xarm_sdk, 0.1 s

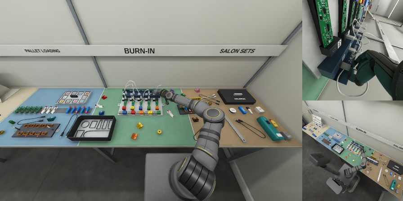R 696 107 77, 86 -5 -51, 12 99 11, 0, tips 13 32 90, 15 48 92, 5 37 62. Base. Head 0 48. Camera 17 158 699, 67 0 -74, 0 -100 0
arm.set_servo_cartesian([696.1, 107.1, 76.8, 168.2, 58.4, 162.7])
arm.set_gripper_position(0)
arm.move_thumb(12.9, 32.2, 89.8)
arm.move_index(15.3, 48.3, 91.6)
arm.move_middle(5.3, 36.6, 62.5)
base.move(0.0, 0.0, 0.0)
head.move(0.0, 48.1)

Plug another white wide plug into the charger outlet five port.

arm.set_servo_cartesian([695.3, 107.3, 67.9, 168.6, 58.0, 163.1])
arm.move_thumb(16.9, 30.2, 91.8)
arm.move_index(15.5, 47.0, 91.4)
arm.move_middle(5.7, 36.6, 62.1)
base.move(0.0, 0.1, 0.0)
